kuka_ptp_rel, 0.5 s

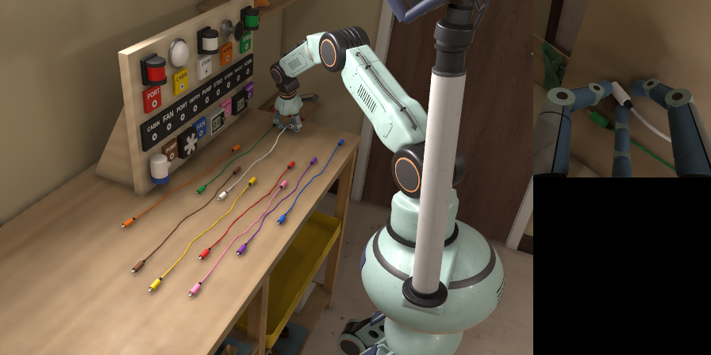R joints 36 53 67 -16 44 -115, 495 -460 18, 0 -33 -94, 0 94 -33, 25, tips 0 -22 146, 18 10 146, -18 10 146. Torso joints 283. Base. Camera -103 1043 877, 34 -76 -56, -90 -44 4

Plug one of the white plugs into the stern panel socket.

PTP_REL {A1 -0.02, A2 -0.09, A3 0.14, A4 -0.04, A5 -0.06, A6 0.06}
GRIP(0.6)
SET_thumb({thumb_x 0.0, thumb_y 5.7, thumb_z -2.5})
SET_index({index_x -5.9, index_y -2.4, index_z -3.6})
SET_middle({middle_x 5.9, middle_y -3.4, middle_z -3.5})
